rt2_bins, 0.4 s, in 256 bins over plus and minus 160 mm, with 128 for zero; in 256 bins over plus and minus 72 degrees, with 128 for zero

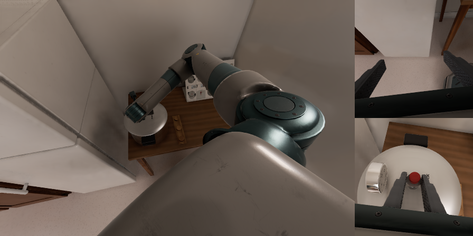R 596 -244 998, 54 -35 -76, -55 -83 -1, 31. L 315 374 920, 61 -27 -75, -40 -92 0, 128. Base. Head -44 56. Camera 104 -50 1634, 40 -39 -83, -70 -71 0

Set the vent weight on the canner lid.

0 128 128 128 128 128 128 254 128 128 128 128 128 128 0 128 128 128 128 128
